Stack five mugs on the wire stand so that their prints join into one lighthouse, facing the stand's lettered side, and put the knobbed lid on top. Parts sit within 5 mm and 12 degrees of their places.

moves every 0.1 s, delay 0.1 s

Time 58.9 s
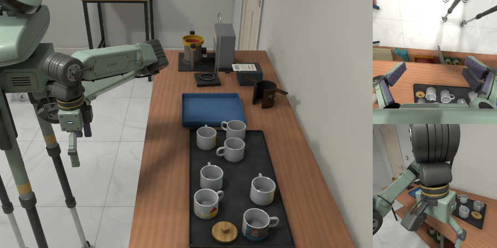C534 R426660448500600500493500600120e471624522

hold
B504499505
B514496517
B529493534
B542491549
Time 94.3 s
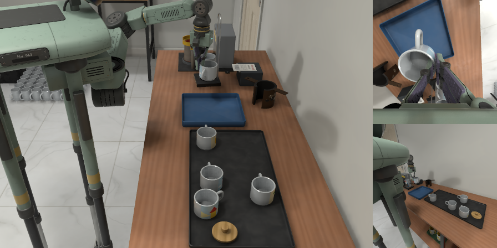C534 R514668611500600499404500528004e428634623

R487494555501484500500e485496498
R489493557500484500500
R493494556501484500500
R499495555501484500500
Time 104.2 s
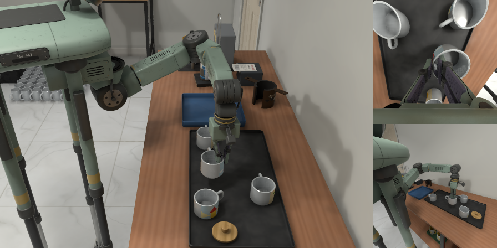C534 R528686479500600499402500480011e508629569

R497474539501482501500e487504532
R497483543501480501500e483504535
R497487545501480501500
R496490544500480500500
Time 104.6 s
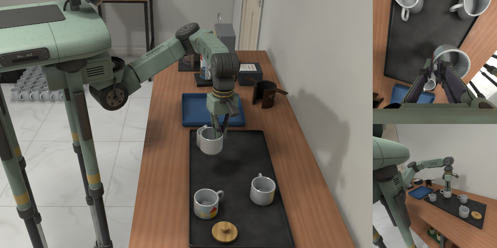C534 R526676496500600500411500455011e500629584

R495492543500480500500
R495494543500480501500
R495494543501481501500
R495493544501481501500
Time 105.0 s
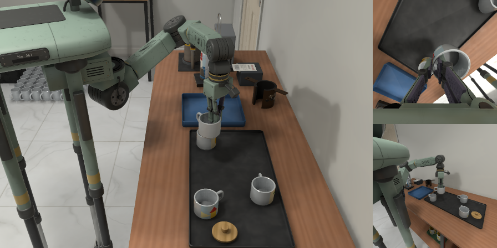C534 R525673512501600499425500434011e491628595

R495493543500480500500
R494493543500480500500
R493493542500481501500
R494493542500481501500
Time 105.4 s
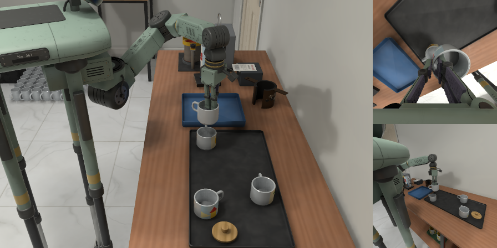C534 R523670530501600500447500415011e477627607

R494493543500480500500
R493493541501480500500
R493493540501480500500
R494493539500481500500
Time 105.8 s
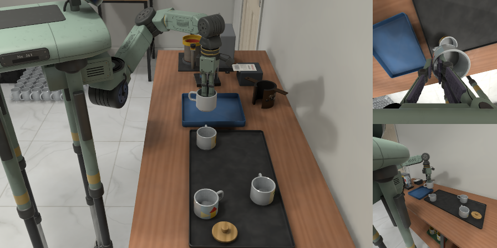C534 R520667548500600500473500404011e461627614

R494493541500481500500
R493493540500481501500
R493493540500480501500e472501507
R493493538500480500500e474501505
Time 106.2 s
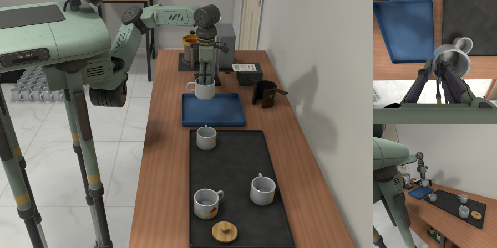C534 R517665565500600500501500400011e448626619

R493493539501480500500
R493493538501481500500
R494493538500481500500
R494493538500480500500
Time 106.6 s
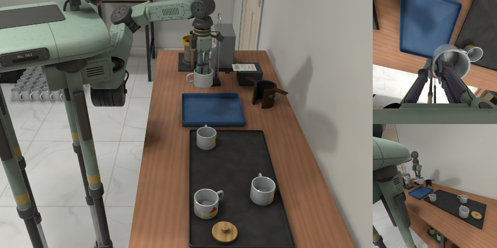C534 R514661584500600500533500406011e434626620

R493493537500480500500
R493493537500480500500
R494493537500480500500
R495493536501481500500
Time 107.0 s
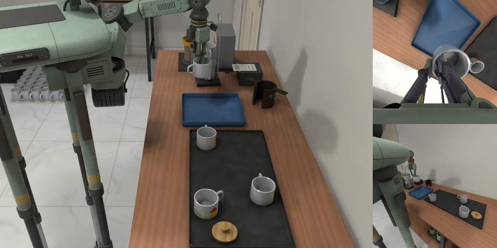C534 R511659600500600499559500419011e427625620

R495493535501481500500
R495493535500481500500
R495493535500481500500
R496493535500480500500
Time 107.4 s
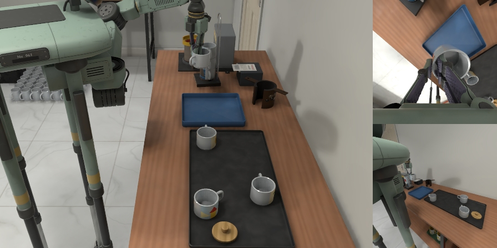C534 R510656613500600500577500436011e424623619

R496493534501480500500
R497493535501480500500
R499493535501481499500
R501494534500481499500
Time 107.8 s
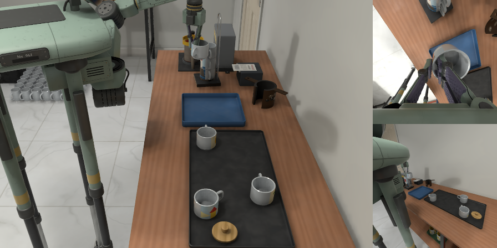C534 R508653630500600500594500465011e424621617

R502495534500481500500
R505495534500480500500
R508495533501481500500
R511496534501481500500
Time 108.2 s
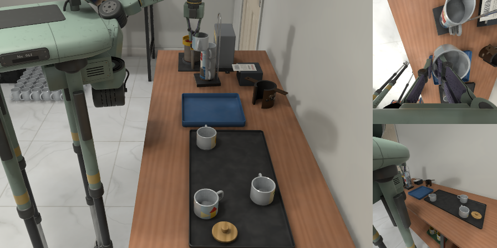C534 R509652642500600499599500489011e428620617

R515497535501482500500
R519499538501485499500
R522502536501490499500
R517505528
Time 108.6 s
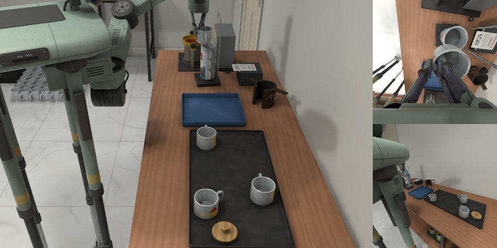C534 R516651659500600499599500517011e445621617

R512506519501499500500
R506504509
hold
hold
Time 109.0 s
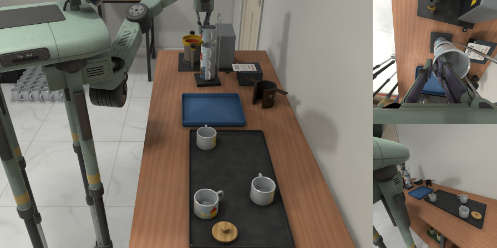C534 R520653666500600500598500519011e453623616

hold
R500505500
R500512500
R500515500
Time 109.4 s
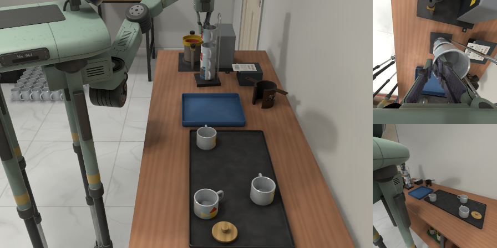C534 R520653666500600500598500519011e452623616

R501513500
R500510500
R500509500
R500506500
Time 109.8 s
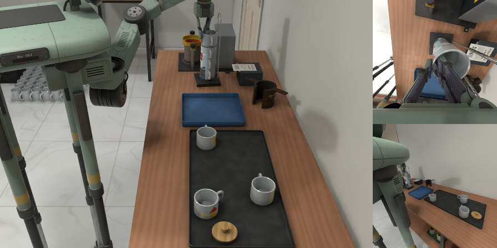C534 R520660666500600500598500519011e449626618

R500503500
R500501500
hold
hold
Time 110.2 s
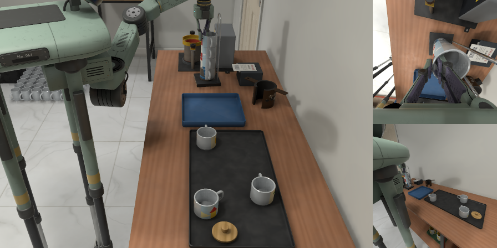C534 R520661666500600500598500519011e448627619

R500501500500500500519
hold
hold
hold
hold
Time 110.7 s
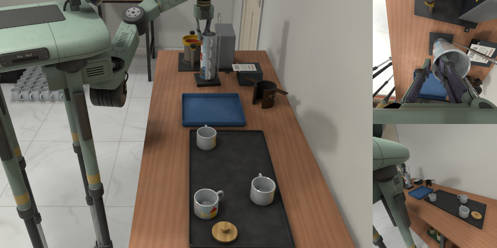C534 R520661666500600500598500519022e448627619

hold
R500497500
R500490500499500501500
R500482499
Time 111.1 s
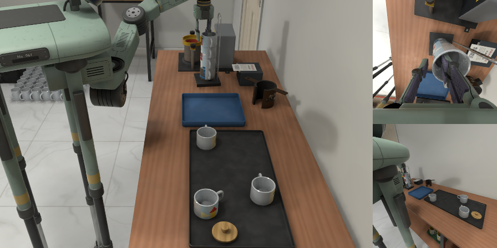C534 R520661667500600500598500519030e448626619

R500475499
R497474491499500500500
R494474475499501500500
R490481460499502501500
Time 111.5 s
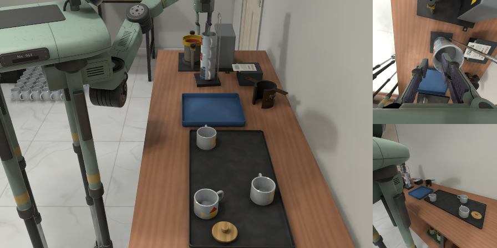C534 R520652665500600498598501519030e452623616

R488490450499503501500
R488499445498504501500
R491504443498504500500
R494506441499505500500e473497500
